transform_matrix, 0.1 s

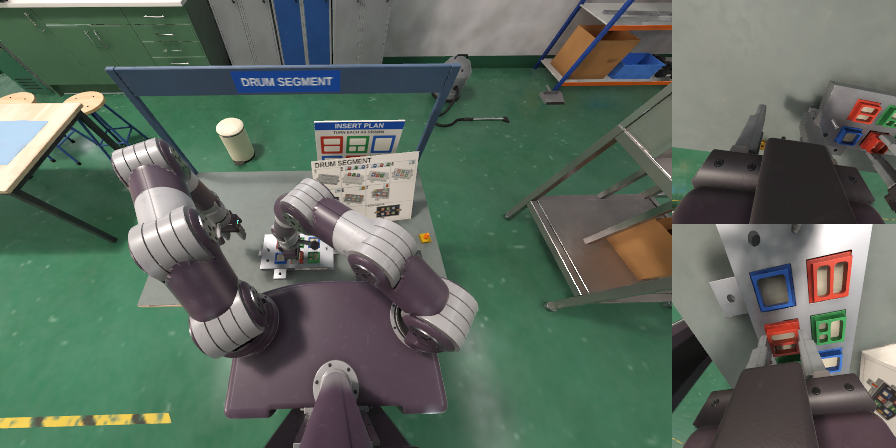R 330 150 58, 0 0 -100, 100 0 0, 40. L 396 379 108, 0 0 -100, 0 -100 0, 50. Base. Camera 8 2 887, 48 -1 -87, -2 -100 0
right matrix: 0.001 1.000 0.001 0.330 1.000 -0.001 -0.003 0.150 -0.003 0.001 -1.000 0.058; gripper: 0.040
left matrix: 1.000 0.001 -0.001 0.396 0.001 -1.000 0.001 0.379 -0.001 -0.001 -1.000 0.108; gripper: 0.050
base: 0.000 0.000 0.000

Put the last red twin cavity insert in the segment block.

right matrix: 0.001 1.000 0.000 0.330 1.000 -0.001 -0.003 0.150 -0.003 0.000 -1.000 0.055; gripper: 0.029
left matrix: 1.000 0.001 -0.002 0.396 0.001 -1.000 0.001 0.379 -0.002 -0.001 -1.000 0.108
